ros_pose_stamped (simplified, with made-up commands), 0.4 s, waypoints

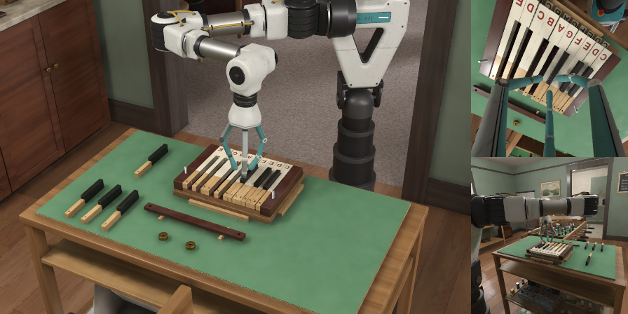R 407 -399 98, -1 -4 -100, 51 86 -4, 33, tips 0 -23 200, 20 11 199, -20 12 199. Base. Camera 1845 -456 1072, -84 2 -54, 4 100 -3
pose: {position: {x: 0.4069, y: -0.3992, z: 0.0983}, orientation: {x: 0.265, y: 0.964, z: -0.022, w: 0.002}}
gripper: {position: 0.0333}
thumb: {thumb_x: 0.0000, thumb_y: -0.0230, thumb_z: 0.1998}
index: {index_x: 0.0199, index_y: 0.0114, index_z: 0.1993}
middle: {middle_x: -0.0201, middle_y: 0.0117, middle_z: 0.1994}
base: {forward: 0.0000, left: 0.0000, turn_left: 0.000}

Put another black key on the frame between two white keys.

pose: {position: {x: 0.4333, y: -0.5587, z: 0.1044}, orientation: {x: 0.256, y: 0.967, z: -0.019, w: -0.002}}
gripper: {position: 0.0346}
thumb: {thumb_x: 0.0000, thumb_y: -0.0231, thumb_z: 0.1998}
index: {index_x: 0.0203, index_y: 0.0115, index_z: 0.1992}
middle: {middle_x: -0.0203, middle_y: 0.0118, middle_z: 0.1993}
base: {forward: 0.0000, left: 0.0001, turn_left: 0.000}
